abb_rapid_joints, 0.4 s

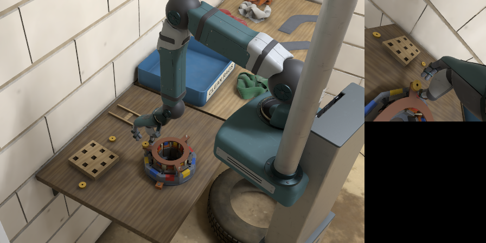R joints -10 70 114 -40 0, 512 99 103, 0 0 -100, 98 18 0, 33, tips 10 25 123, 24 72 125, 7 73 125. Torso joints 920. Base. Camera -301 812 1214, 48 -55 -68, -72 -70 5
MoveAbsJ [-10.5,69.5,113.5,-39.9,-0.1], vmax, fine, tool0;
g_MoveTo 33.0;
Set_thumb [9.9,24.5,123.5];
Set_index [23.9,72.2,125.0];
Set_middle [6.7,72.8,125.1];
Set_torso [920.5];
Set_base [0.0,0.0,0.0];

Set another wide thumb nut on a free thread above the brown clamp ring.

MoveAbsJ [-11.9,69.6,115.9,-42.3,0.0], vmax, fine, tool0;
g_MoveTo 36.6;
Set_thumb [15.3,20.9,124.3];
Set_middle [6.9,73.0,125.4];
